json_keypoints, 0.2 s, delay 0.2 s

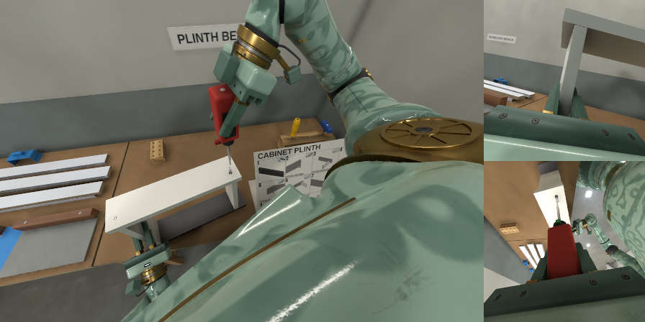R 305 -178 456, 13 49 -86, -97 26 0, 42. L 387 112 145, 90 -22 38, -24 -97 0, 18. Base. Head -40 54. Camera 86 -47 671, 45 -38 -81, -65 -76 0
{"right": {"points": [289.3, -237.0, 559.2, 334.7, -185.6, 456.0, 275.0, -169.7, 456.1]}, "left": {"points": [279.4, 138.8, 99.0, 382.5, 93.9, 144.7, 391.5, 130.5, 144.8]}, "base": [0.0, 0.0, 0.000], "head": [-0.702, 0.943]}

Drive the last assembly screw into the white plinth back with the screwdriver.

{"right": {"points": [289.9, -235.3, 557.7, 330.3, -182.5, 454.5, 280.4, -169.2, 454.7]}, "left": {"points": [279.6, 137.9, 99.3, 385.5, 102.4, 144.4, 390.1, 121.8, 144.4]}, "head": [-0.701, 0.943]}
